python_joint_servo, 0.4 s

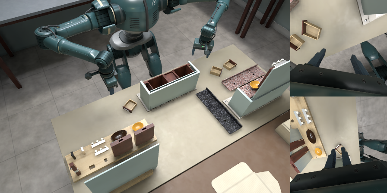R joints 121 71 -118 114 -81 87 -50, 399 -337 210, 0 0 -100, -100 -1 0, 18. L joints 95 67 -106 125 88 -90 17, 329 292 121, -15 13 -98, -66 -75 0, 80. Torso joints 382. Base. Camera 1047 -494 1039, -52 28 -81, 48 88 0
right.servo_j([2.111, 1.232, -2.066, 1.983, -1.409, 1.521, -0.876])
right.gripper.move(0.018)
left.servo_j([1.653, 1.162, -1.853, 2.181, 1.541, -1.574, 0.292])
left.gripper.move(0.080)
torso.move(0.382)
base.move(0.000, 0.000, 0.000)

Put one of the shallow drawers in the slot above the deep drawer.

right.servo_j([2.112, 1.232, -2.066, 1.983, -1.409, 1.522, -0.875])
left.servo_j([1.631, 1.183, -1.880, 1.859, 1.634, -1.497, 0.560])
